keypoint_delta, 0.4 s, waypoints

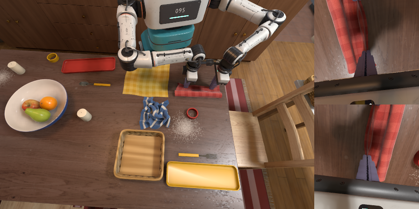R 187 741 478, 0 100 0, -6 0 -100, 2. L 341 741 470, 0 100 0, 6 0 100, 2. Base. Camera 754, 2 90 43, 100 -2 0

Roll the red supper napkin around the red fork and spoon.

R500498498500500505500500496 L500498499500500504500500495
